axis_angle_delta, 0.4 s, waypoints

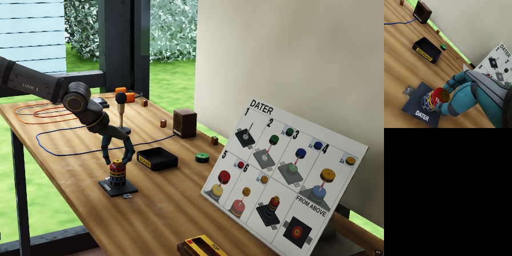R 442 -271 885, -1 1 -100, 91 -41 -1, 32, tips 12 17 105, 19 61 105, 5 61 106. Base. Camera -382 -1380 1459, 67 67 -33, 71 -70 4

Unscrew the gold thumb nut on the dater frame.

position: 0.1 0.0 0.0; rotation: -0.01 -0.01 -1.00 46.0; gripper: 3.2; thumb: 0.0 0.0 0.0; index: 0.0 0.1 0.1; middle: 0.0 0.0 0.0
